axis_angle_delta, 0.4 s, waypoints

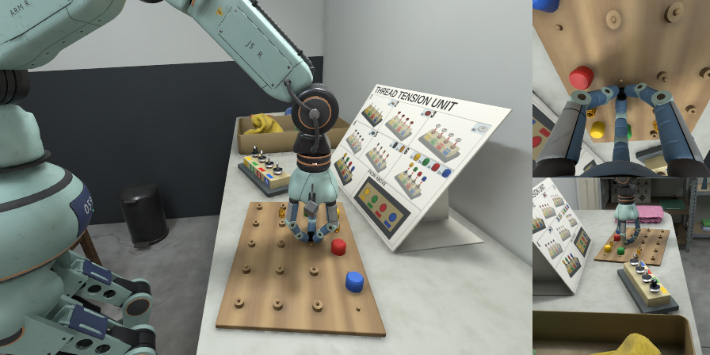R 491 -331 786, 0 0 -100, -40 92 0, 10, tips 0 -13 147, 12 7 146, -11 6 147. Camera 237 -686 1118, 37 83 -43, 90 -43 -5

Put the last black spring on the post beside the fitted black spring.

position: 0.2 1.3 2.4; rotation: -0.03 0.23 -0.97 0.8; gripper: 0.0; thumb: 0.0 0.5 -0.2; index: -0.6 -0.4 -0.3; middle: 0.4 -0.3 -0.3
